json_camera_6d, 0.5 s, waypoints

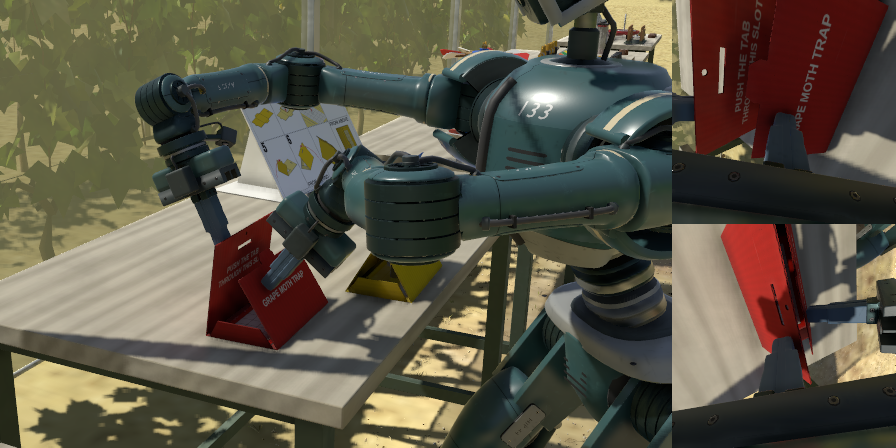R -159 22 1164, 37 92 11, 84 -28 -46, 0. L -88 76 1155, -58 67 47, 72 69 -10, 0. Base. Camera 503, 2 -95 -30
{"right": {"position": [-0.159, 0.022, 1.164], "rotation": [0.397, -0.267, 0.878, 0.840, -0.280, -0.465], "gripper": 0.000}, "left": {"position": [-0.088, 0.076, 1.155], "rotation": [0.389, -0.279, 0.878, 0.715, 0.692, -0.097], "gripper": 0.000}, "base": [0.000, 0.000, 0.000]}

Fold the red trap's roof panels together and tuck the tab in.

{"right": {"position": [-0.149, 0.027, 1.162], "rotation": [0.398, -0.268, 0.877, 0.839, -0.281, -0.467], "gripper": 0.000}, "left": {"position": [-0.088, 0.077, 1.155], "rotation": [0.389, -0.279, 0.878, 0.715, 0.692, -0.097], "gripper": 0.000}, "base": [0.000, 0.000, 0.000]}
